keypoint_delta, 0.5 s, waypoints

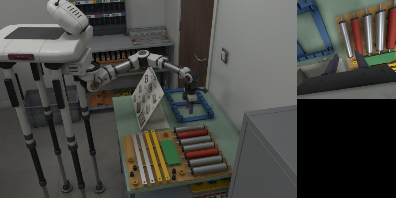R 229 996 1430, 0 100 0, 17 0 -98, 50. Base. Camera 1169, -1 54 84, 100 2 0

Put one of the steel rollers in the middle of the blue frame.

R508644497500501500501500500 B500500500
